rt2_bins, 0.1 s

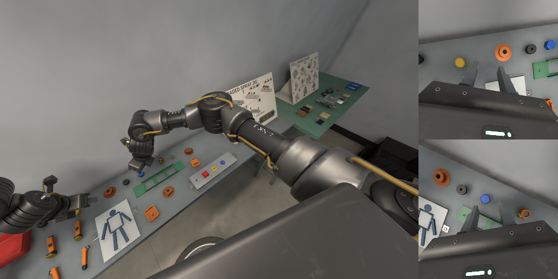R 549 140 67, 22 31 -92, 81 -59 0, 42. L 466 347 68, 42 -3 -91, -9 -100 -1, 42. Base. Camera 124 -27 631, 62 -24 -74, -36 -93 0

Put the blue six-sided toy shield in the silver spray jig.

0 129 133 123 128 128 128 157 129 143 126 127 127 140 157 128 128 128
